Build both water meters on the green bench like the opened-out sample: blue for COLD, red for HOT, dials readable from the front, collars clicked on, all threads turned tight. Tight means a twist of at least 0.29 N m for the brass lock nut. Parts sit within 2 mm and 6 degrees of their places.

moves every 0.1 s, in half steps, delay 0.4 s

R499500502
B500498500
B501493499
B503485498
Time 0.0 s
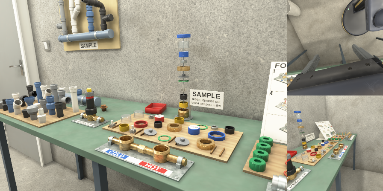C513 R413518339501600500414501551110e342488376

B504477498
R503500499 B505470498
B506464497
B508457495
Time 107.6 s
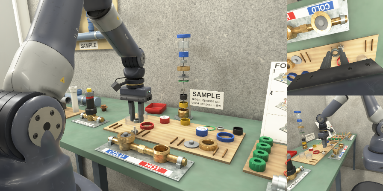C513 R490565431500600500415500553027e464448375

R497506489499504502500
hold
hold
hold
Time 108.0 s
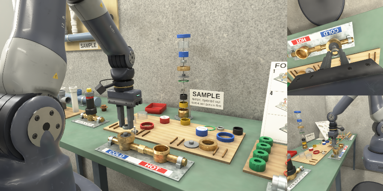C513 R482563414501600500419500558027e458442363

R500508500
R498514499
R499514497
R501510498
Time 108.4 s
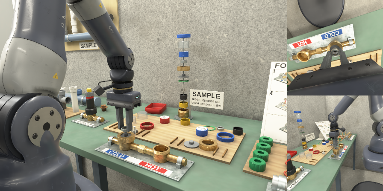C513 R482564413500600500420500559027e458442363

R501510498
R500508500
R501504498
hold
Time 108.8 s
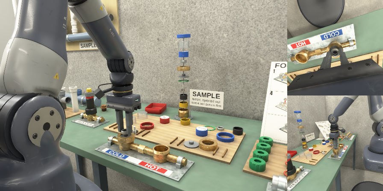C513 R482567413500600500420500559027e459442365

hold
R500500500
R500500500500502500510
hold
hold
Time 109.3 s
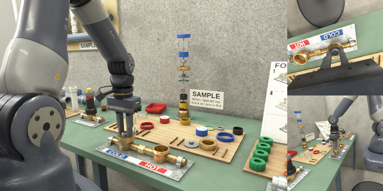C513 R482568413500600500420500559027e460443366

hold
R503498499500498500521
R512490502
R530484507
R564486516501502498500
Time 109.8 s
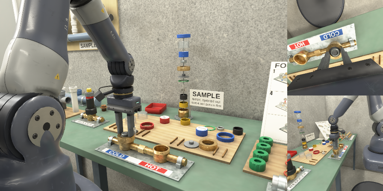C513 R482569413500600500420500560037e460443367

R593496525
R611504530500504500500
R620508530
R622510531500504500500
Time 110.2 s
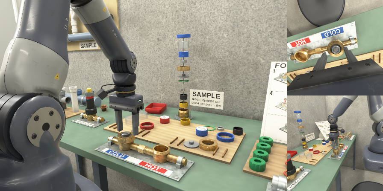C513 R485567414500600500420500559058e461443366

R621510532
R619510532501504498500
R617510531501504498500
R611510530501504498500
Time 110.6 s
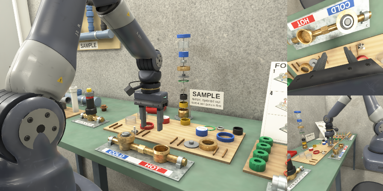C513 R508567420500600500421500561058e472448372

R593508525501504498500
R570506517501504498500
R546504511500504500500
R522500505
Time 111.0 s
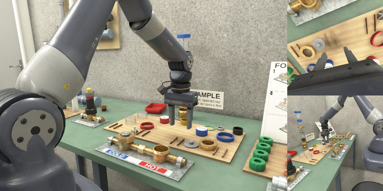C513 R535569427500600500423500563058e488459379

R512500502501502498500
R504498500501502498500
R500498500
hold
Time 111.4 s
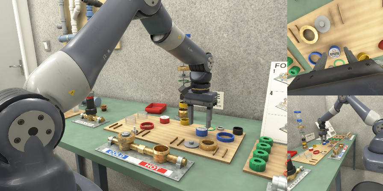C513 R551571431499600500425500566058e497469382

hold
hold
hold
hold
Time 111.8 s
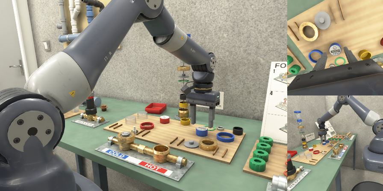C513 R552571431500600500425500567058e498470383

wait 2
R497506496
R499516497
R499522497
R499524497
R499520497
R498512499
hold
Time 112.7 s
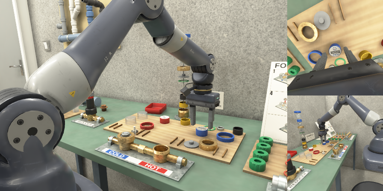C513 R552573431500600500425500567058e498471383

hold
R501498498500500500481
hold
hold
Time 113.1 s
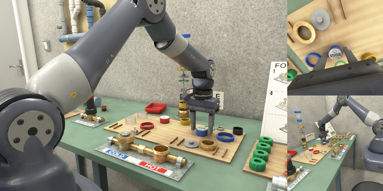C513 R552577431500600500425500567058e499472384

hold
hold
hold
R488484496500500500495
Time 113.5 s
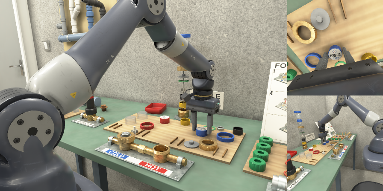C513 R552577431500600500425500567043e499473384

R472470492
R439462483501498498500
R408464474500496500500
R388468468500494500500
R380472466499492502500
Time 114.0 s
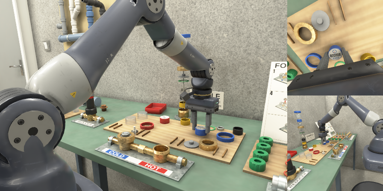C513 R551575431500600500425500567042e499472384

R376474466499490502500
R376476466499490502500
R374476465499490502500
R380476466499490502500
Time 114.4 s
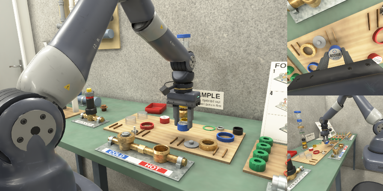C513 R530569425501600500423501564042e487459378

R390480469502492501500
R402486471502492501500
R425492479499492502500
R451498485499492502500
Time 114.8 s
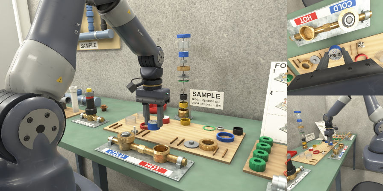C513 R503563418500600500418501558042e470447370

R476504494499492502500
R490506497500494500500
hold
hold
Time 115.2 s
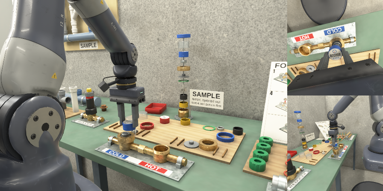C513 R484561413501600500415500553042e459441362

hold
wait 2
R503500499
hold
hold
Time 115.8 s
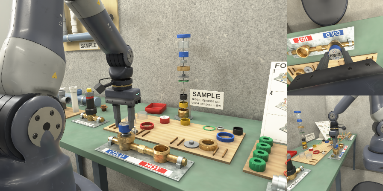C513 R482562413500600500413500550042e457441361

hold
R500508500
R501518498
R499520497
R499514497
R500506500
hold
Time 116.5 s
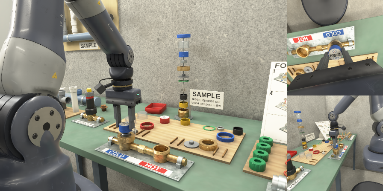C513 R482563413500600500413500550042e458441362

hold
hold
R501500498500500500510
hold
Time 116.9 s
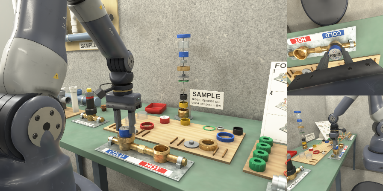C513 R482566413500600500413500550042e459442364

hold
hold
R500490500500500500511
R499472506
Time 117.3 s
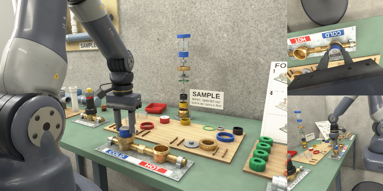C513 R482566413500600500413500550043e459442365

R500468534
R501478575500502500500
R503498606499504502500
R502514619500504500500
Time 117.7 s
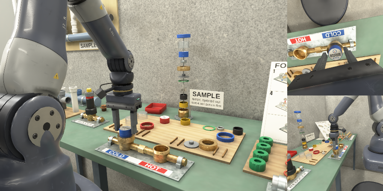C513 R482566413500600500413500550061e459442364

R502522624502506501500
R501526627502506501500
R501526618502506501500
R502524607503506499500
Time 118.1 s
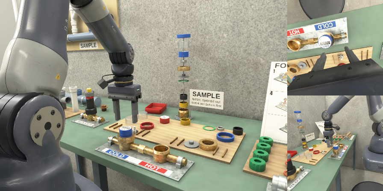C513 R482561427500600499414500551063e459444371

R501520587503508499500
R500512559
R500506534500506500500
R502502517
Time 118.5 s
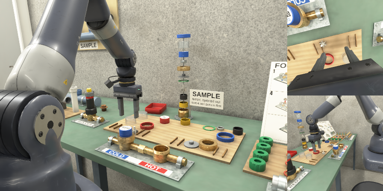C513 R483567454500600499416500555063e462457390

R501500507
R501498503503502499500
hold
hold
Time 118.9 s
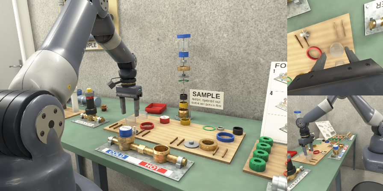C513 R483570469500600499419500559063e463466400

hold
hold
R500498496
hold
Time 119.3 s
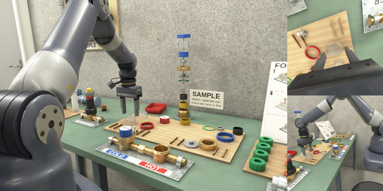C513 R483570470500600500420500560063e463467401

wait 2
R500506496
R500516496
R499524497
R499526497
R499520497
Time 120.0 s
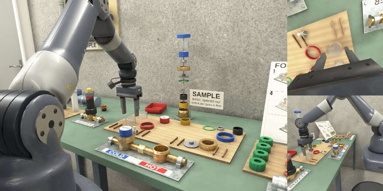C513 R483570470500600500420500560063e463467401

R501512498
R501504498
hold
R499498497500500500482
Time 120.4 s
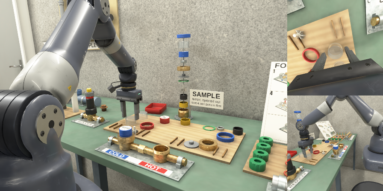C513 R483575470500600500420500560063e464469402

hold
R501498498
hold
hold
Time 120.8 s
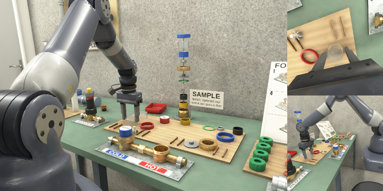C513 R483577470500600500420500560063e464469403

hold
R499482488500500500495
R499466472
R501452439
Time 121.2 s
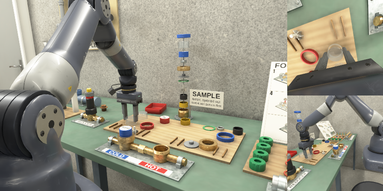C513 R483577470500600500420500560048e464469403

R500448405
R500448385
R498454379
R499456373
R499456373
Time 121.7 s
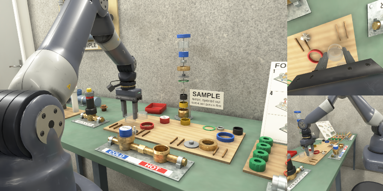C513 R483571463500600500420500560048e463463397

R500462380
R498474393
R497488419
R500502453
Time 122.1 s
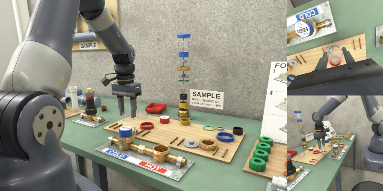C513 R482561438500600501420500560048e460448377

R502510479
R502510492
hold
hold
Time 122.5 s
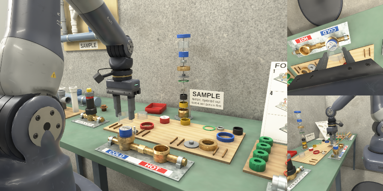C513 R482555415500600500420500560048e456440358

hold
hold
R500500500
hold
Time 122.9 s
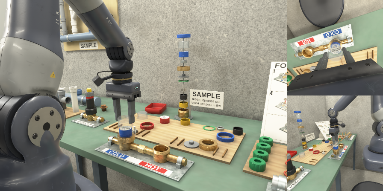C513 R482557413500600500420500560048e456440358

R500500500
R500500500
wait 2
R499508497
R497516496
R499516497
R501512498
R501518498
R501524498
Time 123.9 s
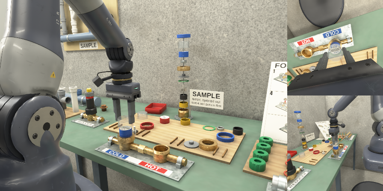C513 R482558413500600500420500560048e456440359

R501522498
R501516498
R499510497
hold
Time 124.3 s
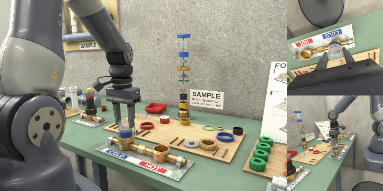C513 R482561413500600500420500560048e457441361

hold
R500498500
hold
R500498500500500500510
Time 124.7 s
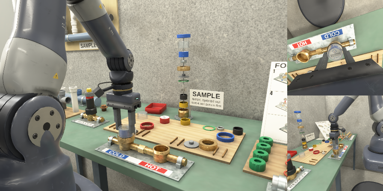C513 R482565413500600500420500560048e459442364

R501500498500500500509
R501500498
hold
R501496498502500501516
R503478499
